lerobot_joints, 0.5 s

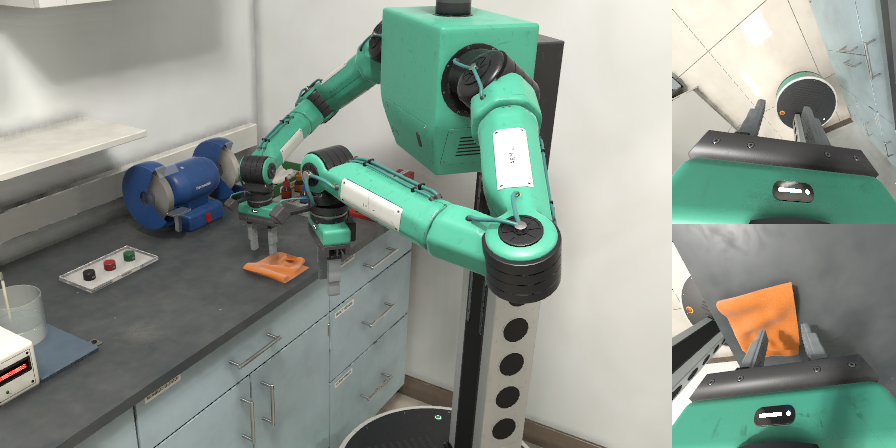R joints 25 57 -60 114 53 -77 11, 405 -291 55, -3 4 -100, 66 -75 -6, 50. L joints 40 63 -55 135 68 -96 63, 387 277 244, 0 -1 -100, -1 -100 1, 54. Torso joints 799. Base. Camera 685 1357 832, -25 -88 -39, -96 27 1
{"right_j1.pos": 24.9, "right_j2.pos": 56.8, "right_j3.pos": -59.9, "right_j4.pos": 114.2, "right_j5.pos": 52.6, "right_j6.pos": -77.4, "right_j7.pos": 10.5, "right_grip.pos": 45, "left_j1.pos": 40.3, "left_j2.pos": 63.3, "left_j3.pos": -54.6, "left_j4.pos": 134.9, "left_j5.pos": 68.3, "left_j6.pos": -96.3, "left_j7.pos": 63.3, "left_grip.pos": 49, "t1.pos": 799.4, "forward.pos": 0.0, "left.pos": 0.0, "turn_left.pos": 0.0}

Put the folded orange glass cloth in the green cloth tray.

{"right_j1.pos": 23.5, "right_j2.pos": 54.8, "right_j3.pos": -60.7, "right_j4.pos": 110.0, "right_j5.pos": 50.8, "right_j6.pos": -74.7, "right_j7.pos": 9.9, "right_grip.pos": 45, "left_j1.pos": 40.3, "left_j2.pos": 63.3, "left_j3.pos": -54.6, "left_j4.pos": 134.9, "left_j5.pos": 68.3, "left_j6.pos": -96.3, "left_j7.pos": 63.3, "left_grip.pos": 49, "t1.pos": 799.4, "forward.pos": 0.2, "left.pos": 0.1, "turn_left.pos": 0.0}
